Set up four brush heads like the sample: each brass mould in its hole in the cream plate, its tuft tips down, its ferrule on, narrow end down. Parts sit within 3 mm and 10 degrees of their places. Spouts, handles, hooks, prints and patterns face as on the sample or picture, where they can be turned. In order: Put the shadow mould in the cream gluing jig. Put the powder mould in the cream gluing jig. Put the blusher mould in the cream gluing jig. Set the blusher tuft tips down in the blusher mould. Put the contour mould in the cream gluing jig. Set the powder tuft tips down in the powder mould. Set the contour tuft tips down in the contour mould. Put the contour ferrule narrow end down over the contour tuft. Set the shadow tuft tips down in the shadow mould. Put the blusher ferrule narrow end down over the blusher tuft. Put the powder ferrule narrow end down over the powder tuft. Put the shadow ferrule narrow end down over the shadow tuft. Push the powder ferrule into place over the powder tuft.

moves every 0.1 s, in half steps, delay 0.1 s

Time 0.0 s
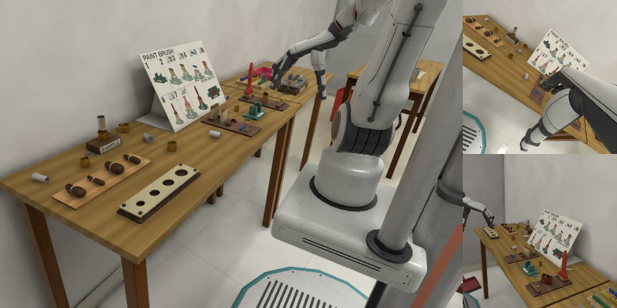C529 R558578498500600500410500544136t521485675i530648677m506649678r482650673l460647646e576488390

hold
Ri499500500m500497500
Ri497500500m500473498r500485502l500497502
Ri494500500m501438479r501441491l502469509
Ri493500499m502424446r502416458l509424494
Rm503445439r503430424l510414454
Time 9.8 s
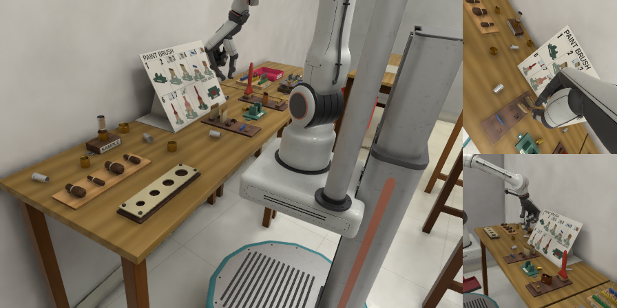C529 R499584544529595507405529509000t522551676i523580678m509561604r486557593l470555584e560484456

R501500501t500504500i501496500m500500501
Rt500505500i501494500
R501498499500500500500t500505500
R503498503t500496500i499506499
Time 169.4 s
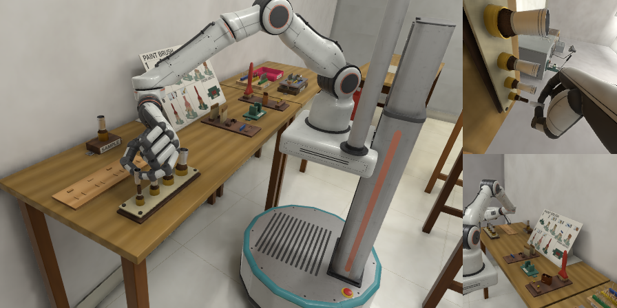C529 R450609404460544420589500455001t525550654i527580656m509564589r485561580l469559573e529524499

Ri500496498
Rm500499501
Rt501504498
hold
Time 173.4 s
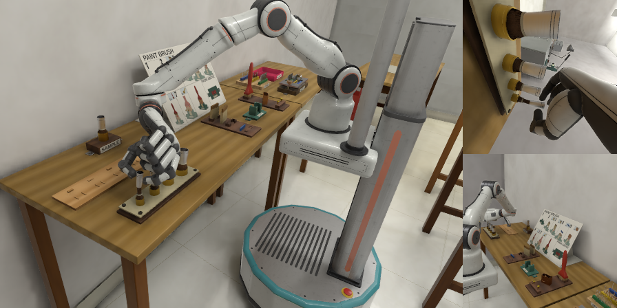C529 R450611403460543419589497454011t524543655i525590657m509562605r486558594l469555584e528526499

Rt500502500i501495499
hold
Rt500503500
Rt500503500i500499500
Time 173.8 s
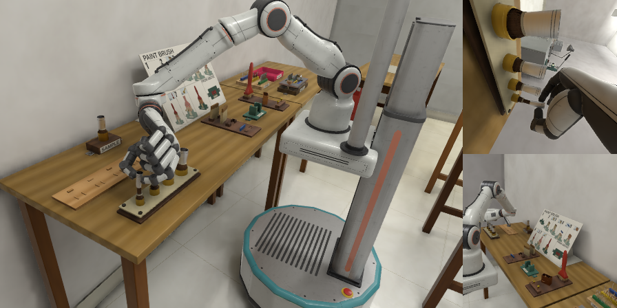C529 R450611403460543419589497454006t524546655i526585656m509562605r486558594l469555584e528526499

Rt500500499i500499500
Rt501504498i501494498m500500498r500500498l501500498
Rt500501500i500499500m500500501r500499500l501500500
Rt500505499i500496498m500500498r500500498l501500498
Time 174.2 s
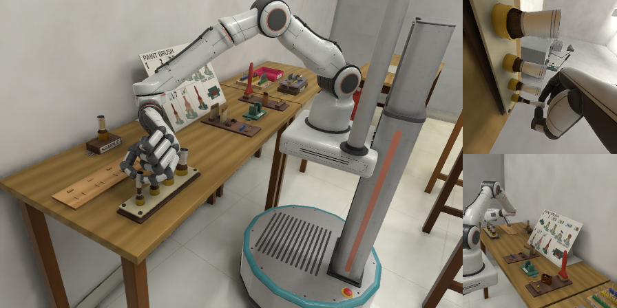C529 R450611403460543419589497454002t525548654i526582656m509562604r486557593l470555584e528526499

Rt501508497i501493497m500500495r500500496l501500496
Rt501507497i501493497m500500495
Rm500500495r500500496l501501496
Rt501510496i502490495m500500496r500501496l501501497
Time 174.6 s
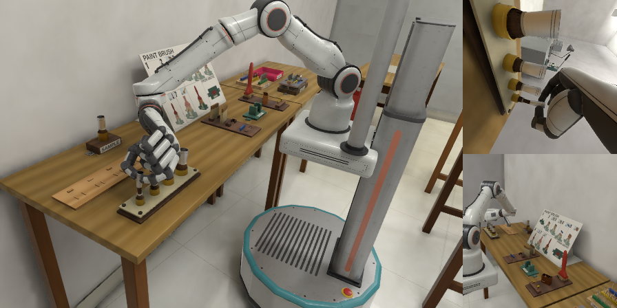C529 R450611403460543419589497454000t525550653i526582656m509562600r486557589l470556580e528526499

Rm500500496r500501496l500501497
R501502501t501512495i502488494m500500496r500501496l500501497
R501506501501500499500m500500496r499501496l500501497
R501512499504500496500m500500496r499501496l500501497
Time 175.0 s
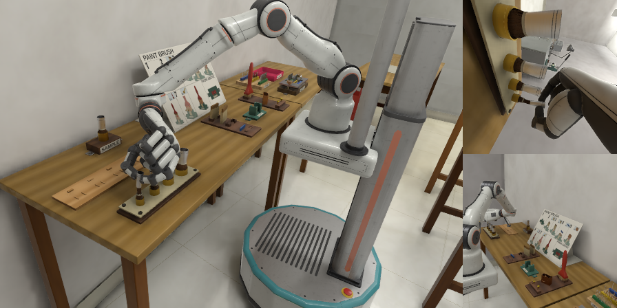C529 R450612403460543419589497454000t524551653i526581656m509562594r486558584l470557576e528526499

R501514499507500493500m500501496
R501514499511500491500r500502498l500501498
R501514499511500491500
R501512499508500494500
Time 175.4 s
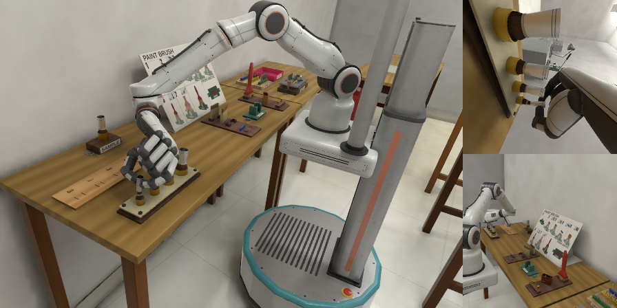C529 R450615403463550422589495454000t524551653i526581656m509563590r486559581l469559573e527528498

R500508500504500496500m500501499r499502499
hold
hold
hold
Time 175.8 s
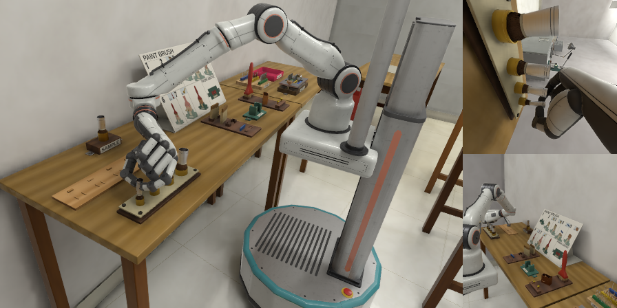C529 R450617403464553423589494454000t523551653i526581656m509564589r485561580l469559572e526530497

Rt501506498i501494497
R503496500t500500499i500499500
R503494500t500499500i500501500
R501492501t500498500i500501500
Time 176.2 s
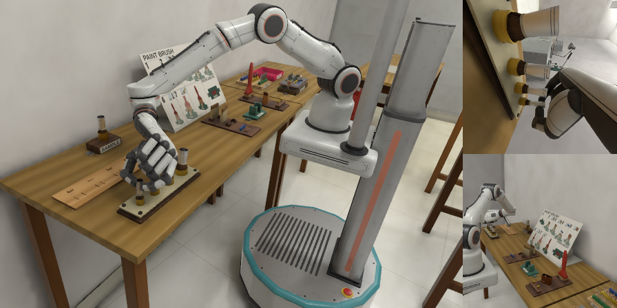C529 R450617403464553423589494454002t523550653i526582656m509564589r485561580l469559572e526530497

R503484503503500500500t500498500i500502499
R506474508506500500500t500498500i500502500
R512462519507500498500t500491501i498510500m500498506r500497504l500500503
R520458534511500497500t501492501i499509500m500497510r500498504l500498504
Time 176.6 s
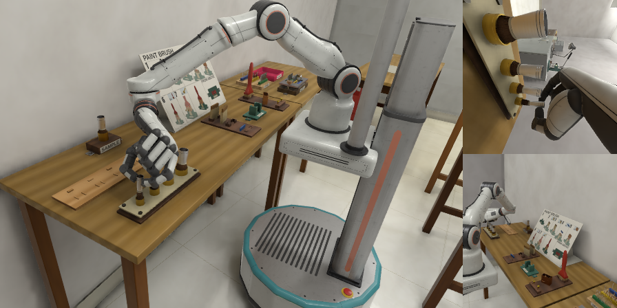C529 R451613404464555425589495454006t523547653i525585656m509564589r485561580l469559572e527527498

R531458552514498496500i499506500m500497511r500497509l501497508
R540464569515498495500t501500500i500500501m499500509r500500506l501498507
R547474583515498495500t500496500i500504500m499501506r500499504
R550482588514498496500t499494501i499506500m500501504r500500503l501500502
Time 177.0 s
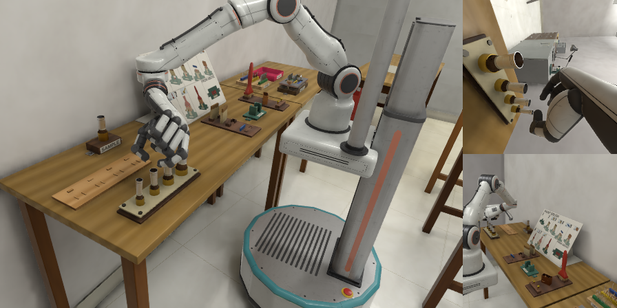C529 R458606417466564431589497454015t524540654i524593657m509561602r485558589l469556581e534516503

R548496584514498496500r500500503l501500502
R545506578515498495500r500500503l501500502
R537516563517498494500t500499500i500501500r500500502l501500502
R528520550515498495500r500499502
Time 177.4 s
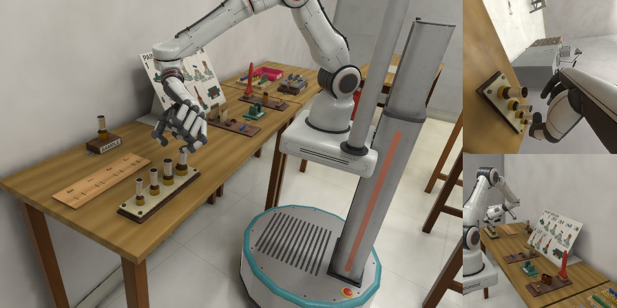C529 R467606435468571437589499454025t523534655i524599656m509562605r486558592l470556583e542506510

R518522530511498497500
R512520516508500497500
R505512507
hold
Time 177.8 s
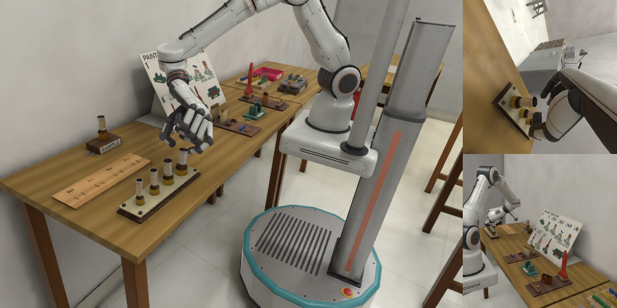C529 R471611441470576442589501455025t524534655i524599656m509562605r486557594l470556584e543504511

hold
hold
R504508504
R507516507
R508520510
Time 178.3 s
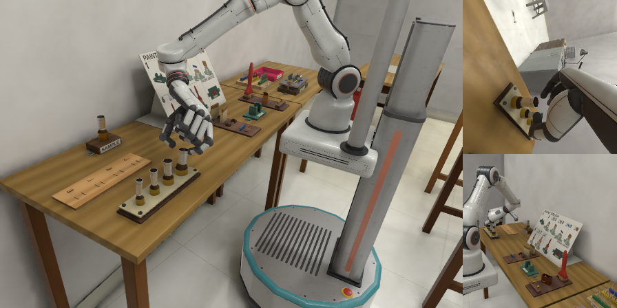C529 R471612442470576443589501455025t523534655i524599656m509562605r486557594l470556584e543505511

R506518508t500504500i500497500
R503514506t501510500i501492500
R503508503t501513499i502488500
Ri502488500
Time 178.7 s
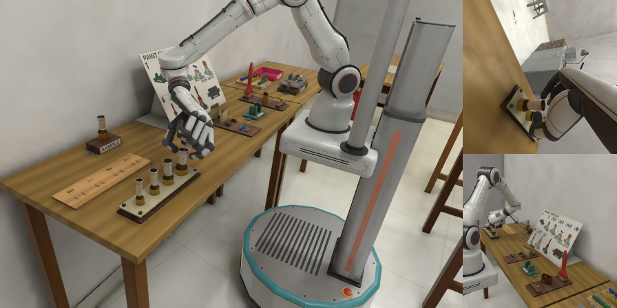C529 R472616443470576443589501455019t524538655i524596656m509562605r486557594l470556584e542506511

R503500500t500506500i500495500
Rt500495499i500498498
Rt500500497i501494496m500500496r500500497l500500497
Rt501506495i502489494r500500496l501500496
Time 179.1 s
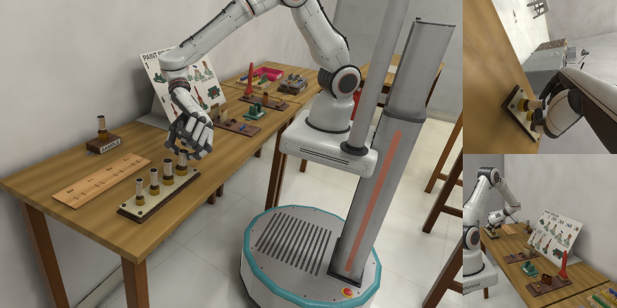C529 R472617443470576443589501455010t524544655i525589657m509562605r486557594l470556584e542506511

R499500499506500497500t501510496m500500495r500500496
R495504493516500488500t502514496i502488496m500500495r500500496l501501496
R495506490519500485500r500501496
R497506492515500489500t502512496m500500496r500501496l501501497
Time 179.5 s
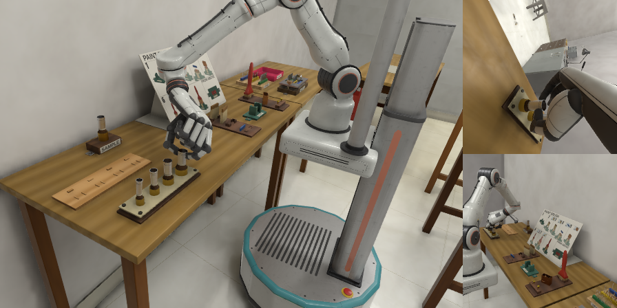C529 R471618443474581447589499455009t524543653i525586655m509562599r486557589l470556580e540507510

R500506497m500500496r500501496l500501497
R503504500501500499500m500500496r500501496l500501497
Rm500500496r500501496l500501497
Rm500501496r500501497l500501497
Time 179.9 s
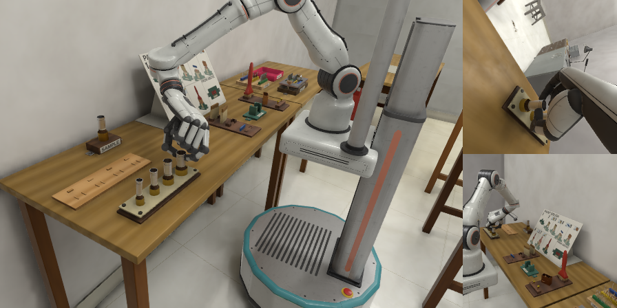C529 R471618442478585453589498455009t524544653i525586656m509562594r486558584l470558576e538510508

hold
Rt501506498i501494498m500501500l500500499
R503500500t499500500i500499500m500499502r500500501l500499502
R503498500t500499500i500501500
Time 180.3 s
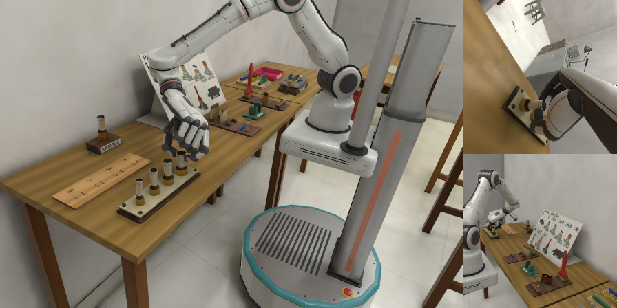C529 R471619442478585453589498455010t524543654i525586656m509563590r486559581l469559573e538510508

Rt500499500i500502500
R503490500t500498500i500502500
R501480501t500498500i500502500
R503464503t499491502i498510500m500500505r500499503l501500502
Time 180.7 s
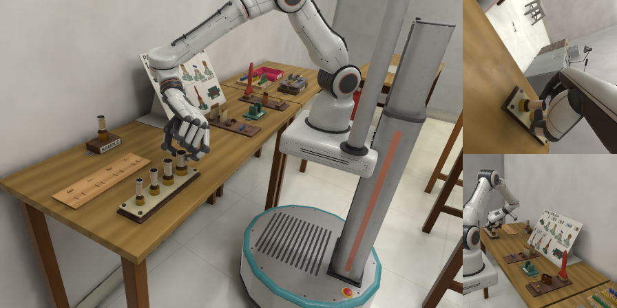C529 R471617442478585453589498455013t524541654i525589656m509562592r486559582l469558575e539509508

R505448507t499492501i498510500m500500509r500500505l500500504
R506432511t500495500m500500509r500499505l500500505
R508416515t500500499m500500507l500500504
R509406517t500498501i500503501m499500505r499500503
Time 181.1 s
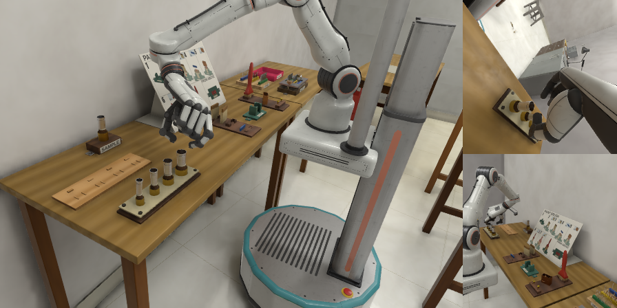C529 R471605443478585453589498455025t523533655i524599656m509561601r486558587l469558579e543505510

R509404517t496493511i498509511r499500503l500500502
R509412514t497490518i498509519r500500503l500500502
R506426511t499490517i499506515r500500503
R506442508t501491510i500502507r500500503l501499501
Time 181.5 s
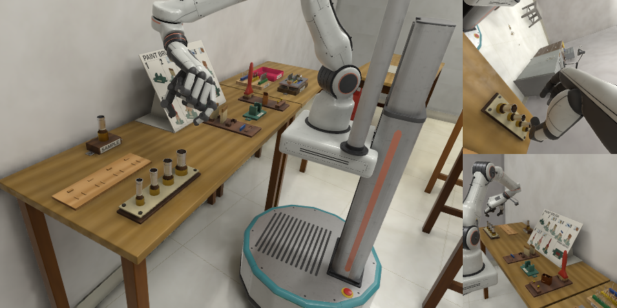C529 R473585446477585453589498454039t520525669i521609672m508561605r486558591l469558582e550499513

R505462507t501497504i500503503l501499501
R503478503
R501490501i500502501r500500501l501499501
Rt500502499
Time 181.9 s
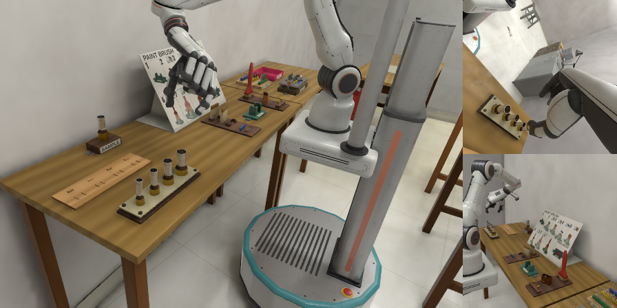C529 R473578447478585453589498455045t521520676i521612677m508561605r486557593l469557583e553497514

Rt500500499
Rl500499501
hold
Rt500500501
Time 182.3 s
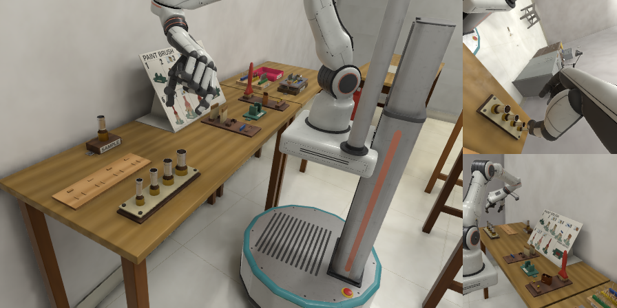C529 R473578447478585453589498455045t521521675i521612677m508561605r486557594l470555585e553497514

hold
hold
hold
hold
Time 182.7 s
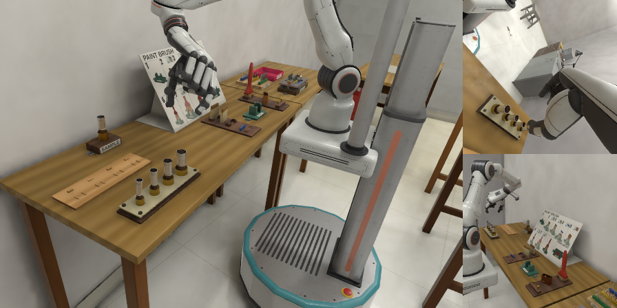C529 R473578447478585453589498455045t521521676i521612677m508561605r486557594l469555585e553497514

done
